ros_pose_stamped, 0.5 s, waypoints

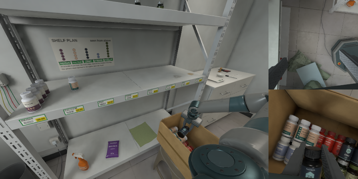R 276 -749 459, 8 -22 -97, -99 4 -9, 38. L 503 549 1105, 0 0 -100, 0 -100 0, 128. Base. Head -40 28. Camera 122 -60 1106, 68 -57 -46, -64 -77 0
right_pose: {position: {x: 0.2761, y: -0.7492, z: 0.4588}, orientation: {x: 0.685, y: -0.719, z: 0.110, w: 0.047}}
right_gripper: {position: 0.0379}
left_pose: {position: {x: 0.5033, y: 0.5488, z: 1.1052}, orientation: {x: -1.000, y: 0.000, z: 0.001, w: 0.000}}
left_gripper: {position: 0.1280}
base: {forward: 0.0000, left: 0.0000, turn_left: 0.000}
head: {pan: -0.700, tilt: 0.480}

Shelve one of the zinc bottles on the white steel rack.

right_pose: {position: {x: 0.3999, y: -0.6669, z: 0.6310}, orientation: {x: 0.760, y: -0.597, z: 0.254, w: 0.030}}
right_gripper: {position: 0.0003}
left_pose: {position: {x: 0.5033, y: 0.5492, z: 1.1050}, orientation: {x: -1.000, y: 0.000, z: 0.000, w: 0.000}}
base: {forward: -0.0001, left: -0.0001, turn_left: 0.000}
